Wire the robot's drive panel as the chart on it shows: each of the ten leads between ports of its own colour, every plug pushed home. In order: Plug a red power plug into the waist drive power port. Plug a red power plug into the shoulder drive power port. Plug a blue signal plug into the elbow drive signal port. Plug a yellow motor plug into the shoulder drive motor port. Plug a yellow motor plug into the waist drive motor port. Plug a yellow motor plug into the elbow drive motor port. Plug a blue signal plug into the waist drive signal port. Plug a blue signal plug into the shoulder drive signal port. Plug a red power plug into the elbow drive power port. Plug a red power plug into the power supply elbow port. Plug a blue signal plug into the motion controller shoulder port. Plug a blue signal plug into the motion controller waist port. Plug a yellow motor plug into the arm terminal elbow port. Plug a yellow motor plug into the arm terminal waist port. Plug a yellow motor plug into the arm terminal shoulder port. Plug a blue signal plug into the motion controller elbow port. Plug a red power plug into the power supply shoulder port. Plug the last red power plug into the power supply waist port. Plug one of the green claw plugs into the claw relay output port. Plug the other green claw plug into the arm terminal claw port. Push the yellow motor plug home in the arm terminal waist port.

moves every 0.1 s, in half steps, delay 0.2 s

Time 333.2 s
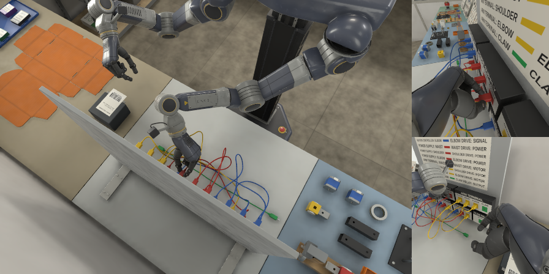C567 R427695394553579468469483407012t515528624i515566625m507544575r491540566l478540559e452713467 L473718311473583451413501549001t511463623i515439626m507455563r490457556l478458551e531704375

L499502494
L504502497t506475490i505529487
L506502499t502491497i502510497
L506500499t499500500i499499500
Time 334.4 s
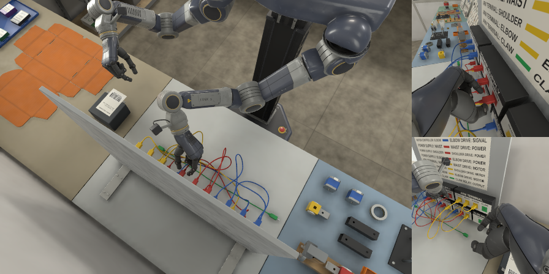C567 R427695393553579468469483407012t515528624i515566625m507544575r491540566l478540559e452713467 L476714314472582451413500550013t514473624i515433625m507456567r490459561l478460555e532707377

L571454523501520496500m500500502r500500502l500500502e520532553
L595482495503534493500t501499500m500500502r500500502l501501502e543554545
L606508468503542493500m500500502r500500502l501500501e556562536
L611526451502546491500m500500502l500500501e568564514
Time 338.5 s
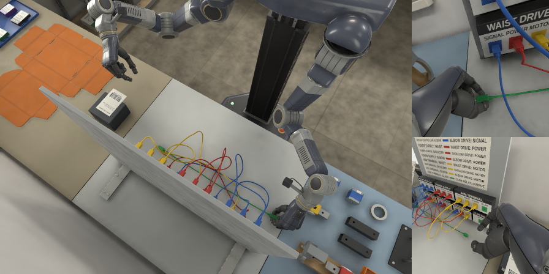C567 R427695394553579468469483407012t515528624i515566625m507544575r491540566l478540559e452713467 L555759279465593512531500595002t515466624i516441625m506457573r490459565l479461559e572734370

L517494538m500500497r500500497l501499497
L523492561500498502500m500500497
L531494580500496502500m500500497r499500497l500500498
L538496595500492500500m500500497r499500497l500500498
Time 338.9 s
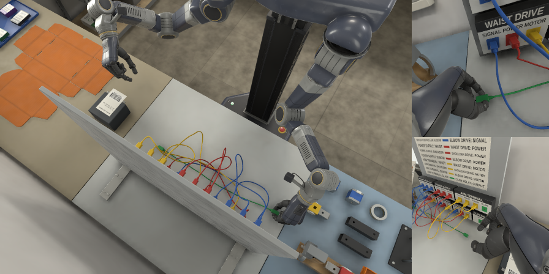C567 R427695393553579468469483407012t515528624i515566625m507544575r491540566l478540559e452713467 L558758287464593511530500595002t516466624i517442625m506456569r491459561l479460555e577736377

L541498600500492500500
L537500589500492500500t501483494m500500497r500499497l500499498
L530502576500492502500
L523504557502492502500m500500497l500499498
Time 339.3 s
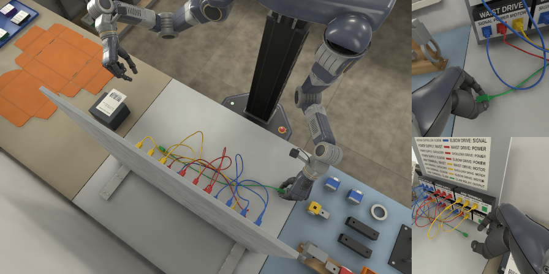C567 R427695394553579468469483407012t515528624i515566625m507544575r491540566l478540559e452713467 L566758307465593508524501597002t516466624i517442625m506456566r490459558l479460553e603737400

L516504542502494502500
L512506530m500499498r500499499l500499499
L510506521500498500500t501486495i501513495
L506502511500498500500t500494498i500506498m500500501
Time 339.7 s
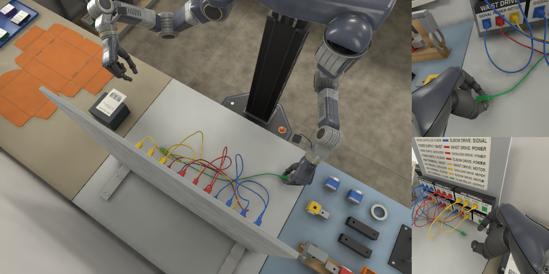C567 R427695393553579468469483407012t515528624i515566625m507544575r491540566l478540559e452713467 L570759317463593507520500598002t516465624i517442625m506456563r490459556l478459551e616731412

Lt500501500i500499500m500501501r500501501l500501500
L502500502t500502500i501498500
Lt500503500i501497500
Lt500504500i500497500
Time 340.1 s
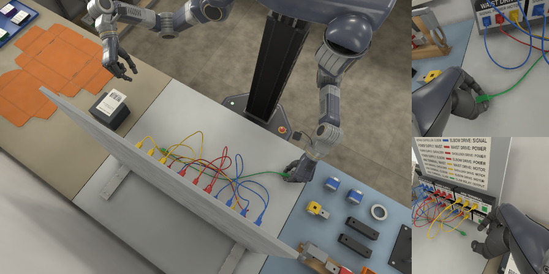C567 R427695393553579468469483407012t515528624i515566625m507544575r491540566l478540559e452713467 L570759319463593507519500598004t516467624i516440625m506456564r490459557l478459551e617730413

Lt500504500i499496500m500500504r500500502l501500501
Lr500499504l501501505
Lt499501500i499498500m500502505r500501505
L504488499i499499500m500500506r500501503l500501503
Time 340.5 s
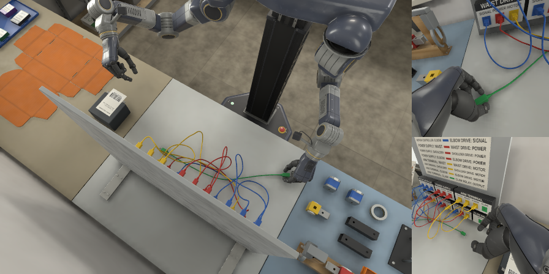C567 R427695394553579468469483407012t515528624i515566625m507544575r491540566l478540559e452713467 L570759319463593507519500598011t516472624i516436625m506456567r490459559l478460553e617730413

L506472499r500500502l500500502
L506466501m500499504r500500502
L506466501l500500502
L506478501m500500502r500500502
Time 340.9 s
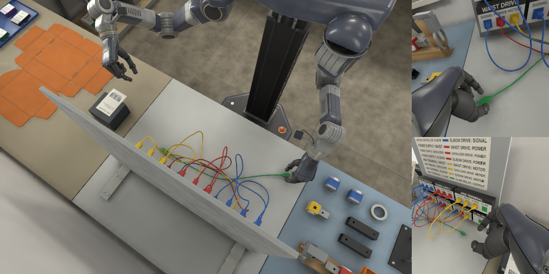C567 R427695393553579468469483407012t515528624i515566625m507544575r491540566l478540559e452713467 L571754319463593507519500598011t515472624i515435625m507457572r490459563l478460557e615731412

Lr500500502l500500502
Lr500500502
Ll501500501
hold
hold
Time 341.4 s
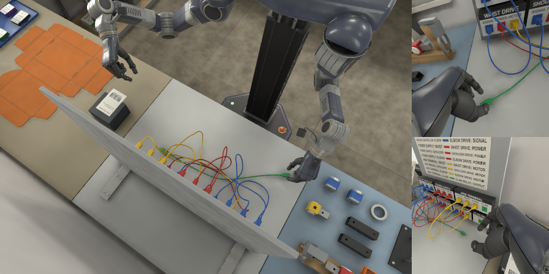C567 R427695394553579468469483407012t515528624i515566625m507544575r491540566l478540559e452713467 L572752319463593507519500598011t515472624i515435625m507457574r490460566l479461559e614732411

hold
L500500500
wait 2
R512530479505504503500e514514499 L504480501
R521564458511510504500e529530493 L504456499500502502500
R526586442513514504500e538542483 L507430493500504502500
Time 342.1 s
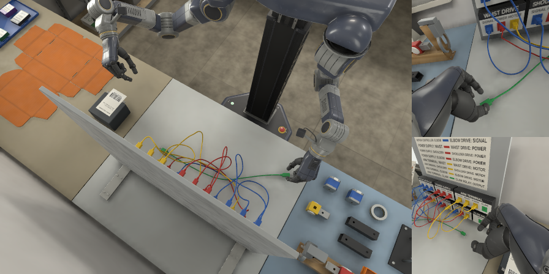C567 R427696393552579468468483407012t515528624i515566625m507544575r491540566l478540559e453714467 L572751319463593507519500598011t515472624i515435625m507457574r490460566l479461559e613732410

R529592438513514506500e541544480 L510418486498508502500
R522566455509510506500 L506436489499510504500
R514534475505506503500 L504462491501510506500
R510522486504504501500 L507474493501510504500
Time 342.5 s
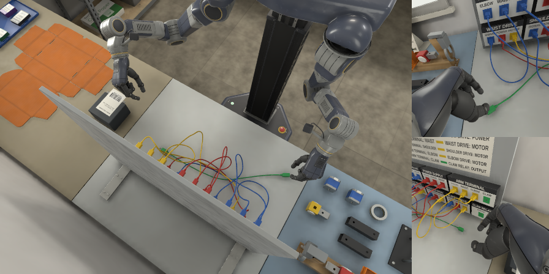C567 R432715381547584472460492409012t515528624i515566625m507544575r491540566l478540559e461722463 L573736316462592508523502597011t515472624i515435625m507457574r490460566l479461559e596738396

R508522488505504503500 L505476493501510504500
R508522486503504504500 L504476491501508504500
R509522484502504502500 L504476489501508504500e460488438
R510522486504504501500 L506474489499508504500e482488444
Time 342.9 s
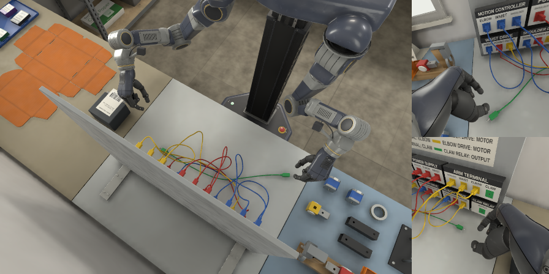C567 R434721377544585473457494410012t515528624i515566625m507544575r491540566l478540559e464724462 L573730315459591511530502595011t515472624i515435625m507457574r490460566l479461559e580737381

R510522486504504501500 L508472488499508504500e516494456
R507522484502504502500 L506474489499510504500e547500469
R507522484502504502500 L506476489499510506500e561502477
R505522485502502502500 L506478489501510506500e559500479
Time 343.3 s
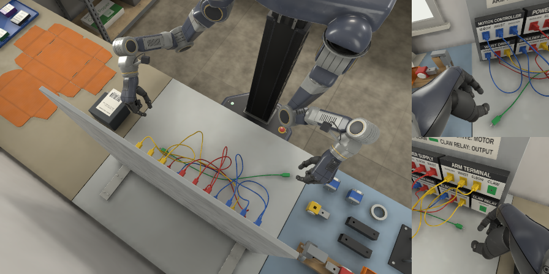C567 R435727373543587474454496411012t515528624i515566625m507544575r491540566l478540559e466726460 L574723312457589514537504593011t515472624i515435625m507457574r490460566l479461559e583736371

R505524485502502502500 L504478489501510506500e553496478
R505524485502504502500 L504478487499510506500e545494477
R503524485502504502500 L506478487499510506500e540492476
R503522485502502502500 L506478489499510506500e536490475
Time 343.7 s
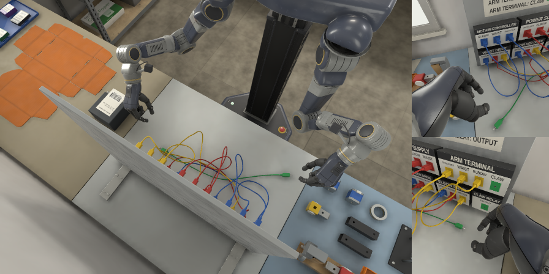C567 R436732370542587475452497412012t515528624i515566625m507544575r491540566l478540559e468728459 L575719309455588517543505590011t515472624i515435625m507457574r490460566l479461559e594735366

R505522485504502501500 L506478489499510506500e530490474
R503524485504504501500 L506476487499510506500e529486472
R497544472502504502500 L509456474500520510500e550470450
R487570454502504502500 L514428457499534516500e571446422
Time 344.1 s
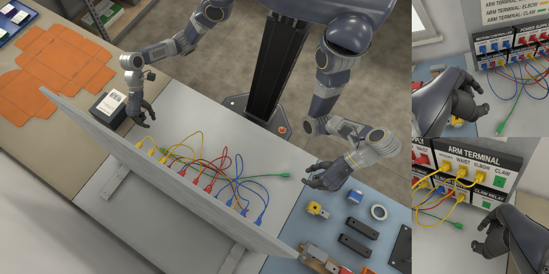C567 R437737366541588476451499413012t515528624i515566625m507544575r491540566l478540559e469729457 L576714306453586520550507586011t515472624i515435625m507457574r490460566l479461559e602733360

R483572452 L517420450499538518500e568436418
R485554462500502502500 L514430457499534516500e550438432
R488530480 L508454476498520511500e529460460
R495510497 L503480495499506504500
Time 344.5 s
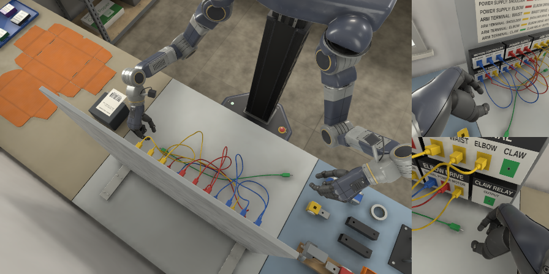C567 R434751357540589477449501414012t515528624i515566625m507544575r491540566l478540559e468729453 L578699297450580532569514571011t515472624i515435625m507457574r490460566l479461559e616720344

hold
hold
hold
hold
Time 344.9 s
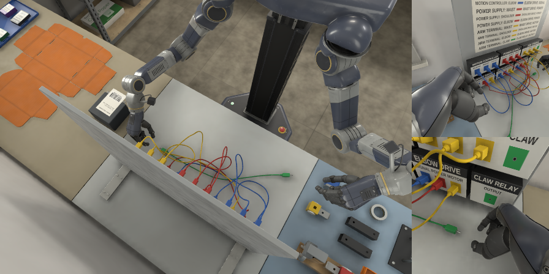C567 R433754355539589477448500414012t515528624i515566625m507544575r491540566l478540559e468729452 L579695295449579535572517567011t515472624i515435625m507457574r490460566l479461559e617718342

R498500500
L498500502
R498498502
hold
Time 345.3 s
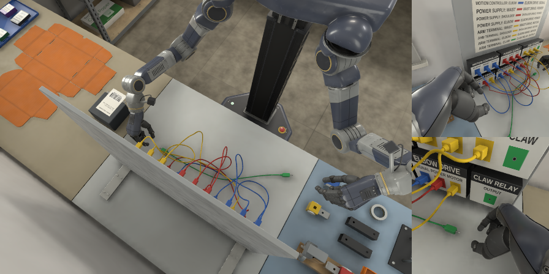C567 R433754355539589477448500414012t515528624i515566625m507544575r491540566l478540559e467729452 L579695295449579535572517567011t515472624i515435625m507457574r490460566l479461559e617718342

hold
R517514493
R535526481500502500500
R546522473
R549510470
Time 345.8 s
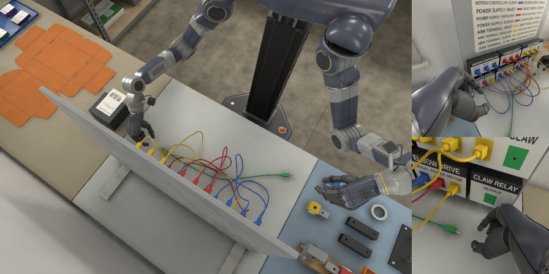C567 R435756353539589477448500414012t515528624i515566625m507544575r491540566l478540559e470730451 L579695295449579535572517567011t515472624i515435625m507457574r490460566l479461559e617718342

R542504474
R529504482
R521506490
R515504493t500504500i500497500
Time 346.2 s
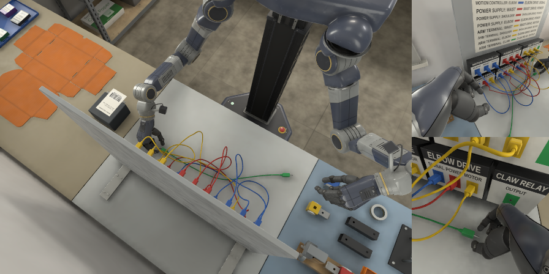C567 R445759347539589476448500415012t515528624i515566625m507544575r491540566l478540559e473732449 L579695295449579535572517567011t515472624i515435625m507457574r490460566l479461559e617718342

R508502497t500505500i500496500
Rt500505500
R500500502t500505500i500496500
Rt500505500i501496500
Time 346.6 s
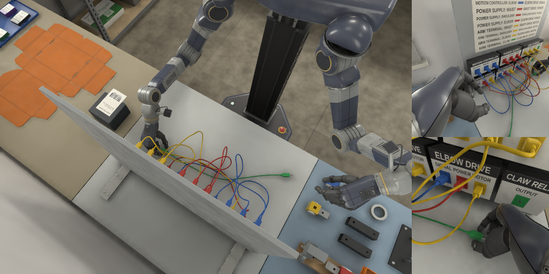C567 R447760346539589476448500415008t515531625i515563625m507544575r491540566l478540559e474732449 L579695295449579535572517567011t515472624i515435625m507457574r490460566l479461559e617718342

Rt500505500i501496500
Rt500502499i500499500
Rt500508497i501493498m500500498r499501499l501500499
Rt501514495i502487495m500500497r500500497l501500497
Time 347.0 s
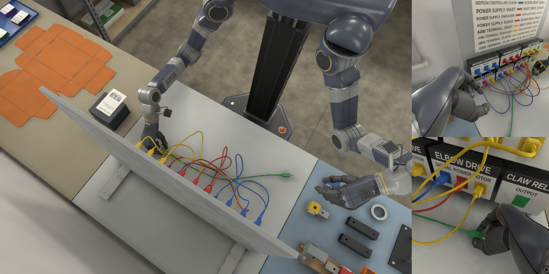C567 R447759346539589476448500415003t516534625i516560626m507544575r491540566l478540559e474732449 L579695295449579535572517567011t515472624i515435625m507457574r490460566l479461559e617718342

Rt501512496i502489496m500500497r500500497
R499498504t500506498i501494498m500500497r500500497
R489498516m500500497r500500497l500500498e494496509
R475496531m500500497r500500497l500500498
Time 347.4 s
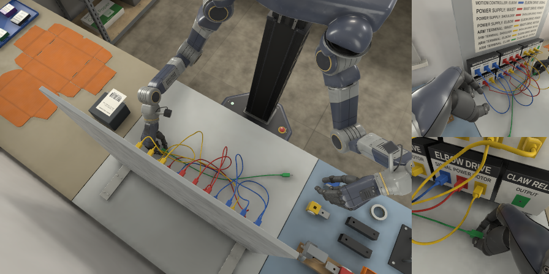C567 R447760346539589476448500415001t516535624i516560625m507544572r490540563l479540557e474732449 L579695295449579535572517567011t515472624i515435625m507457574r490460566l479461559e617718342

R457494551m500500497r500500497l500500498
R450494568t501507498m500500497l500501498
R475496594
R511496614m500500497r500501498l500501498
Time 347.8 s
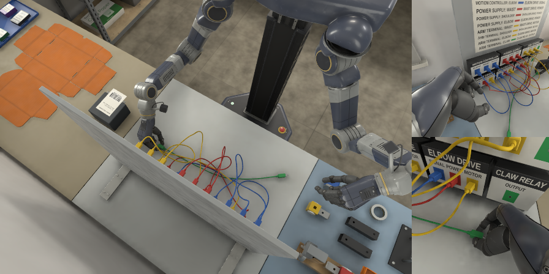C567 R440759354539589476447500415002t515535624i516560625m507544568r490540559l479540554e475732453 L579695295449579535572517567011t515472624i515435625m507457574r490460566l479461559e617718342

R540496619t501508498i501493498m500500497
R555496608500500500500t501509497i501491497l500501498
R555498587502500500500t501511496i501489496m500501498r499501499
R545500569t502513496i502487496e585498433
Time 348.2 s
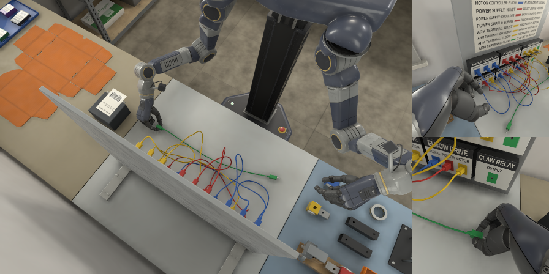C567 R443758378538589475447499415002t515535624i516560625m507544564r491541557l478541552e502738451 L579695296449579535572517567011t515472624i515435625m507457574r490460566l479461559e617718342

R534504553t501514495i502486495r499501499e552494462
R525508538502498498500t502516495i503485494r500502499e533496482
R517506527502500498500e521496490 L499498504
R512504520t501512496i502488496e513498495
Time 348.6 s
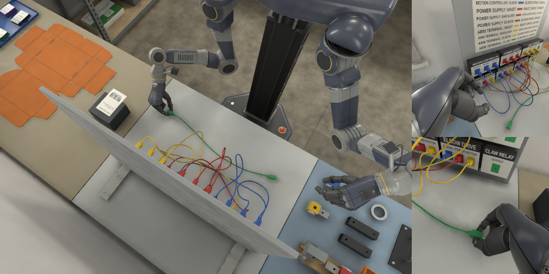C567 R452759392538589475446499416002t516536624i516559625m507545563r490542556l478542551e517737439 L579696295449579535572517567011t515472624i515435625m507457574r490460566l479461559e617718342

R508502511t500504499i500496499r500499500
Rt500499500i499501500
R500500502t500498500i499502500
Rt500497500i499503500
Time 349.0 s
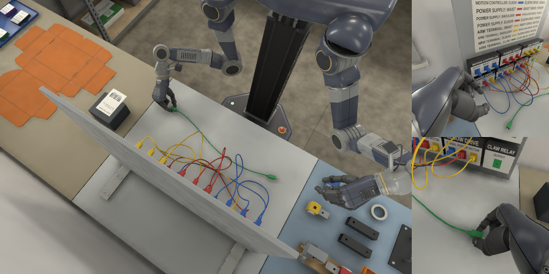C567 R454759395538589475446500416003t516535624i516560625m507545563r490542556l478542551e519737438 L579696295449579535572517567011t515472624i515435625m507457574r490460566l479461559e617718342

Rt500496500i500503500
hold
Rt500497500i500502500m500500503r500499504l500499501
Rt500498500m500499506l501498505
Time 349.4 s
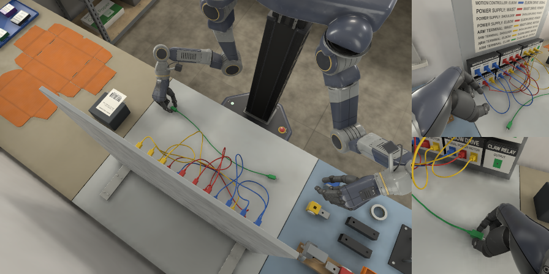C567 R454759395538589476446500416008t515531624i515564625m507545563r490542556l478542551e519737439 L579695295449579535572517567011t515472624i515435625m507457574r490460566l479461559e617718342

Rt500498500m500497506r500499507l500499504
R498498502m499499506l500499503
R497484505m499501504r500500504l501498503
R495470505m500501504r500500502
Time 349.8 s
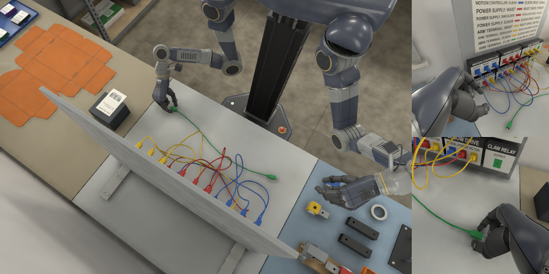C567 R454759395538589476446500416010t515529624i515565625m507543569r490540562l478540555e519737439 L579696295449579535572517567011t515472624i515435625m507457574r490460566l479461559e617718342

R495466505r500500502l501499502
R497470505m500500502l500500501
R499482504r500500501
R498494502l500501501
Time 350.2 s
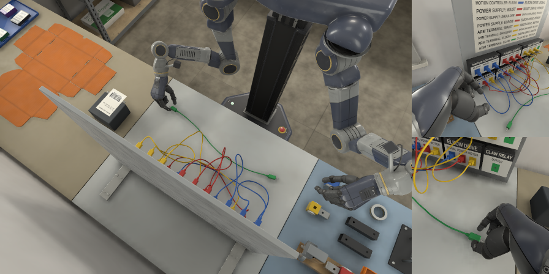C567 R453753396538589476446500416011t515528624i515565625m507544573r490540565l479538558e515738441 L579695295449579535572517567011t515472624i515435625m507457574r490460566l479461559e617718342

hold
Rl500501501
hold
hold
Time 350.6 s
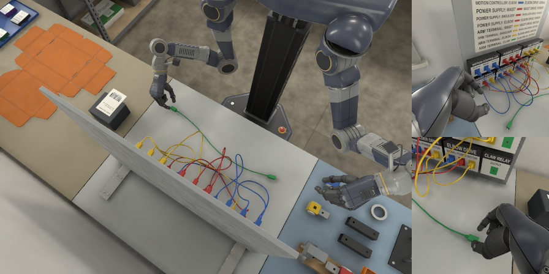C567 R453752396538589476446500416011t515528624i515565625m506544574r490540566l479539559e514738441 L579696295449579535572517567011t515472624i515435625m507457574r490460566l479461559e617718342

hold
Re498500511
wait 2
Re499500508
hold
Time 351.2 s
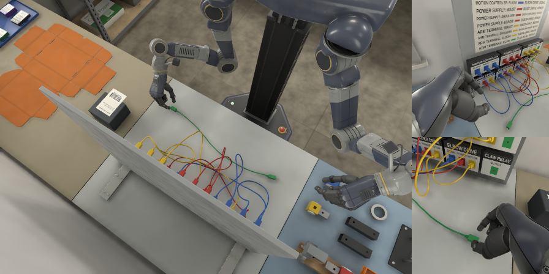C567 R453752396538589476446500416011t515528624i515565625m506544574r490540566l479539559e514738443 L579695295449579535572517567011t515472624i515435625m507457574r490460566l479461559e617718342

hold
Re498500509
hold
hold
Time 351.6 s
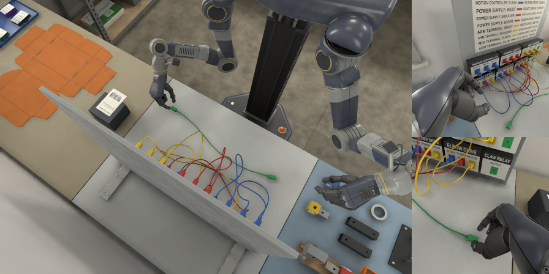C567 R453752396538589476446500416011t515528624i515565625m506544574r490540566l479539559e514738444 L579696295449579535572517567011t515472624i515435625m507457574r490460566l479461559e617718342

R500478502
R504454499
R519434490500498500500
R538426477500496498500
